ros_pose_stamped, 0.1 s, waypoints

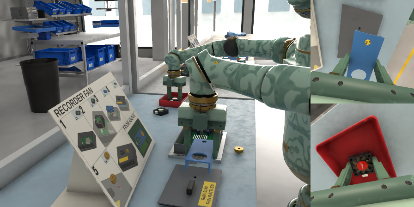R 575 -495 900, -1 1 -100, -89 45 1, 49. L 442 299 1004, 1 -1 -100, -99 16 -1, 57. Camera 449 990 1350, 14 -94 -30, -99 -14 -3
right_pose: {position: {x: 0.5751, y: -0.4949, z: 0.9003}, orientation: {x: 0.524, y: -0.851, z: -0.006, w: 0.002}}
right_gripper: {position: 0.0488}
left_pose: {position: {x: 0.4421, y: 0.2994, z: 1.0043}, orientation: {x: -0.650, y: 0.760, z: -0.006, w: 0.000}}
left_gripper: {position: 0.0572}

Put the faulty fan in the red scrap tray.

right_pose: {position: {x: 0.5750, y: -0.4950, z: 0.9003}, orientation: {x: 0.527, y: -0.850, z: -0.004, w: -0.001}}
right_gripper: {position: 0.0618}
left_pose: {position: {x: 0.4421, y: 0.2990, z: 1.0046}, orientation: {x: -0.649, y: 0.761, z: -0.005, w: -0.004}}
left_gripper: {position: 0.0513}
